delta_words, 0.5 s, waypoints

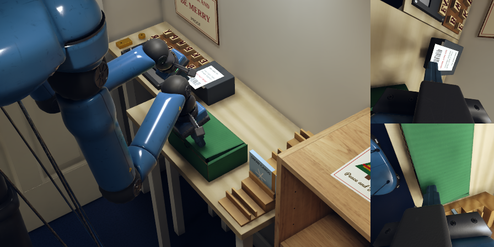R -46 1185 1312, 22 96 15, 80 -26 53, 0. L -90 1163 1595, 30 81 51, 64 -56 52, 0. Base. Camera 1284, -5 65 76, 100 7 0

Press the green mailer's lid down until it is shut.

R down 26 tipaway 0 L left 13 down 15 away 8 tipaway 20 cw 4 tipright 21 open 32 B500500500
